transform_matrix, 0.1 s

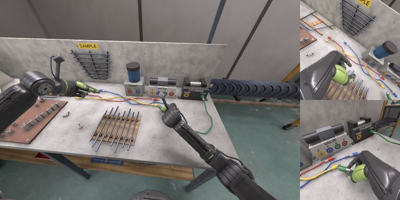R 563 -24 47, 47 49 -74, 68 -73 -6, 1, tips 15 35 124, 16 58 126, 6 44 67, -10 41 60, -21 40 54. L 514 330 203, 38 -69 -61, -66 -67 35, 15, tips 15 -26 124, 15 -67 126, 6 -43 74, -10 -40 66, -21 -39 60. Base. Camera 104 11 553, 72 7 -69, 10 -99 0
right matrix: 0.570 0.676 0.467 0.563 0.469 -0.734 0.491 -0.024 0.675 -0.061 -0.735 0.047; gripper: 0.001; thumb: 0.015 0.035 0.124; index: 0.016 0.058 0.126; middle: 0.006 0.044 0.067; ring: -0.010 0.041 0.060; little: -0.021 0.040 0.054
left matrix: 0.649 -0.658 0.381 0.514 -0.271 -0.668 -0.693 0.330 0.711 0.347 -0.612 0.203; gripper: 0.015; thumb: 0.015 -0.026 0.124; index: 0.015 -0.067 0.126; middle: 0.006 -0.043 0.074; ring: -0.010 -0.040 0.066; little: -0.021 -0.039 0.060
base: 0.000 0.000 0.000

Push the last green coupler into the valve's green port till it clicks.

right matrix: 0.645 0.585 0.491 0.567 0.356 -0.799 0.484 -0.035 0.676 -0.138 -0.724 0.054; gripper: 0.000; thumb: 0.015 0.040 0.123; index: 0.017 0.053 0.124; middle: 0.006 0.044 0.066; ring: -0.010 0.041 0.059
left matrix: 0.650 -0.658 0.381 0.514 -0.271 -0.669 -0.693 0.330 0.710 0.347 -0.613 0.202; index: 0.015 -0.068 0.125; ring: -0.010 -0.040 0.065
